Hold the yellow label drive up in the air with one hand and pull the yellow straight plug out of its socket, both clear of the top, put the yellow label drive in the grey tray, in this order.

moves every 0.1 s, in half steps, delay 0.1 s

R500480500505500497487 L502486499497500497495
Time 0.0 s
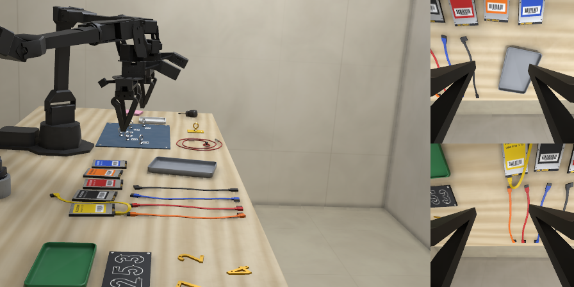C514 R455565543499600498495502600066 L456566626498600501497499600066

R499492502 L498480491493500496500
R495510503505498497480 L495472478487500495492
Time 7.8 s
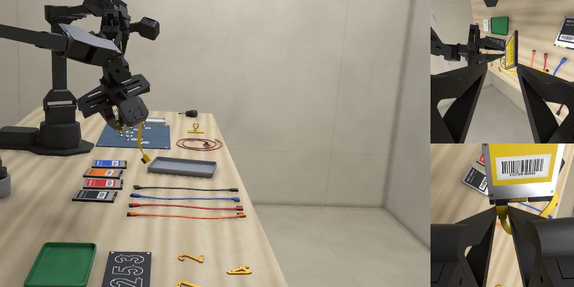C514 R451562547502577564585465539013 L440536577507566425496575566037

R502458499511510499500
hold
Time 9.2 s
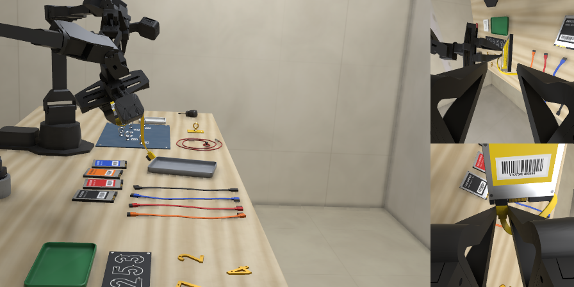C514 R451561547504576565587465536013 L440536577507566425496575566037

hold
L495484497491500494500
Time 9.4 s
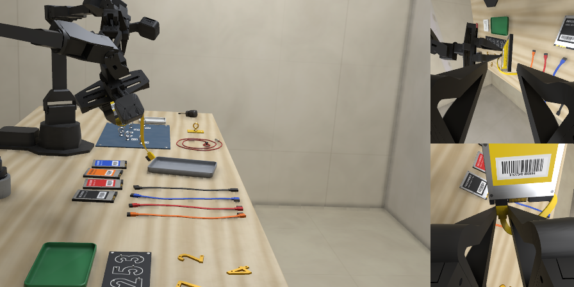C514 R451561547504576565587465536013 L440536577507566425496575566037

L495498488490500491500
L492520473487502488500
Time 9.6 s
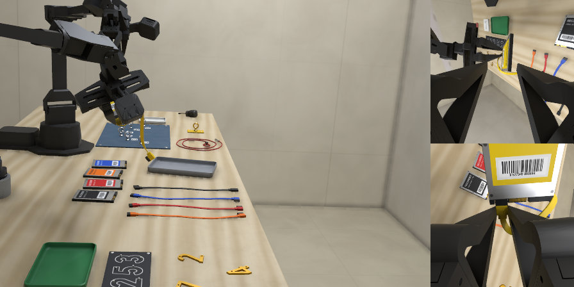C514 R451561547504576565587465536013 L441537577508565425497576565037

L490538460483502485500
L493546449485502488500
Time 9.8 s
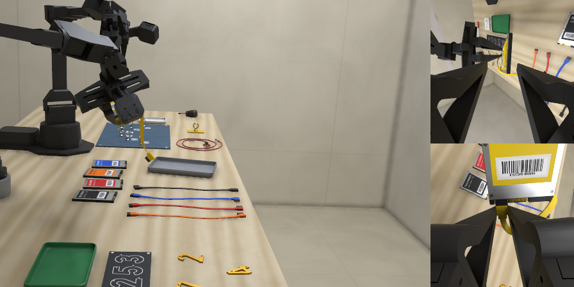C514 R451561547504576565587465536013 L441540574510562422500578563037

L499550442487500493500
L503546439491500496500
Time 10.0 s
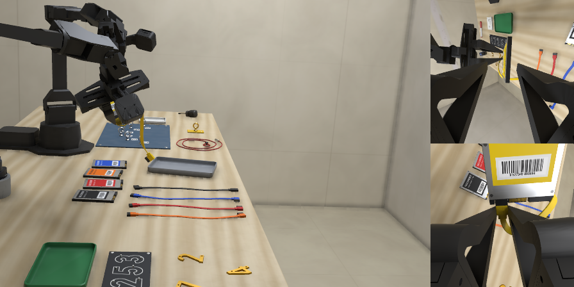C514 R451561547504576565587465536013 L440545570511560421502580560037

L505538439
L502524451
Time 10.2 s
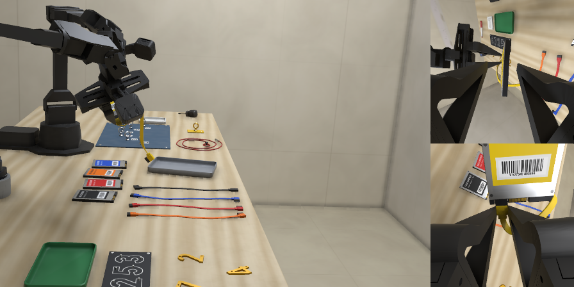C514 R451561547504576565587465536013 L441550565512559420502580559037

L501508463
hold
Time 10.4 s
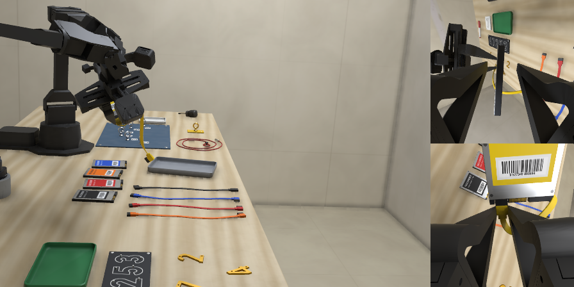C514 R451561547504576565587465536013 L441554563511560421501580560037

L502478486
hold
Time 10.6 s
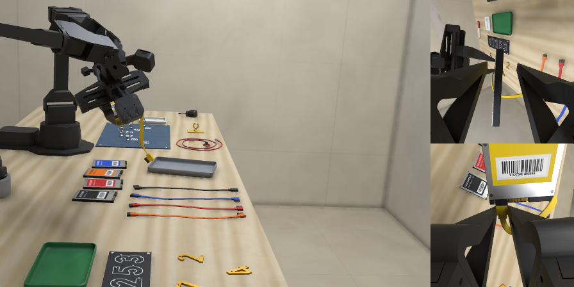C514 R451561547504576565587465536013 L441554562511560420501580560037

hold
hold
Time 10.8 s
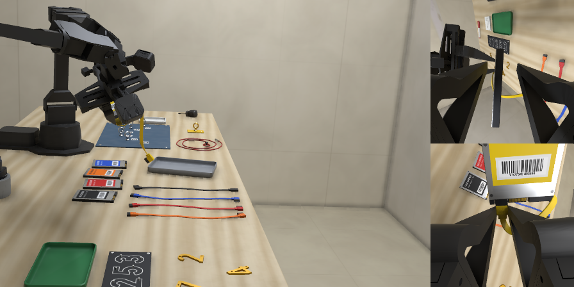C514 R451561547504576565587465536013 L441554562511559420501580560037

L500472492
L501472490495502495463
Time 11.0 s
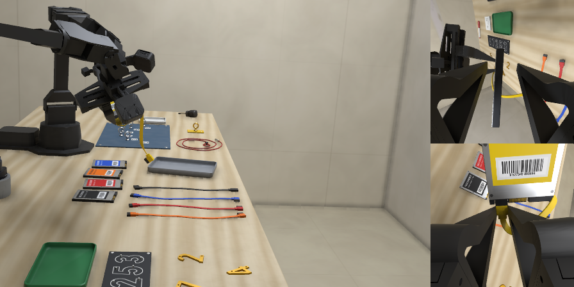C514 R451561547504576565587465536013 L441554562511559420501580560037

L499470489
L499470489
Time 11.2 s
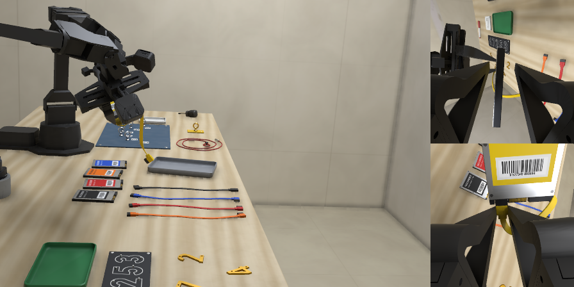C514 R451561547504576565587465536013 L442554561512559420502580560023

hold
L498472491494500498500
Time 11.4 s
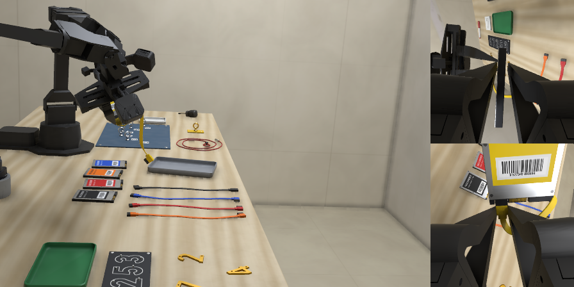C514 R451561547504576565587465536013 L441554561512559420503580560007

hold
hold
